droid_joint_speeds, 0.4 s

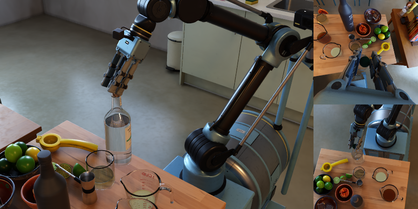R joints 29 -32 65 6 57 -12, 599 -161 301, 51 -19 -84, -33 -94 1, 31. Camera 1271 479 816, -69 -49 -54, -59 81 2

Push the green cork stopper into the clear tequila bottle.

[0.00, 0.00, 0.00, 0.00, 0.00, 0.00, 0.46]
